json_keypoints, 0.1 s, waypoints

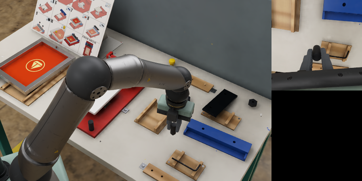R 519 48 114, 1 0 -100, 72 -69 1, 18. Base. Camera 78 -660 1121, 27 65 -71, 92 -39 0
{"arm": {"points": [518.1, 48.2, 234.3, 505.0, 61.3, 114.2, 532.7, 34.8, 114.4]}, "base": [0.0, 0.0, 0.000]}

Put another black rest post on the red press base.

{"arm": {"points": [453.1, 112.2, 247.1, 446.0, 119.5, 127.1, 460.7, 105.3, 127.2]}, "base": [-0.4, 0.4, 0.000]}
